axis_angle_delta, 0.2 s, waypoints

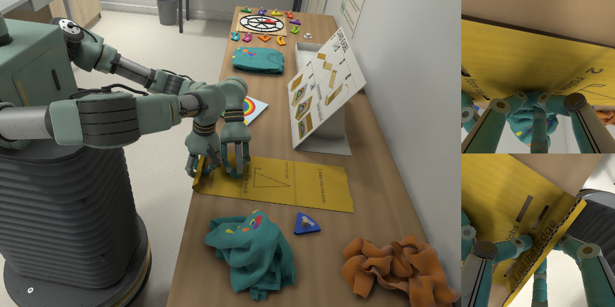R 502 15 18, -6 -1 -100, -100 -5 6, 22, tips 0 -17 146, 15 13 148, -16 13 148. L 609 37 10, 21 -60 -77, 71 63 -30, 1, tips 0 -4 140, -2 -12 145, -9 -3 148. Base. Camera 654 -645 693, -8 74 -67, 98 16 7

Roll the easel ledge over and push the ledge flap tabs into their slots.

right position: 0.2 0.0 -0.4; rotation: -0.01 1.00 0.00 12.1; gripper: 0.3; thumb: 0.0 0.5 -0.2; index: 0.1 -1.2 -0.3; middle: 0.1 -1.3 -0.4
left position: -0.5 -0.1 -2.6; rotation: 0.66 0.74 -0.16 2.4; gripper: 0.1; thumb: 0.0 0.2 0.3; index: -0.6 1.7 -0.6; middle: 1.7 0.7 -0.9
base: 0.0 -0.1 0.0
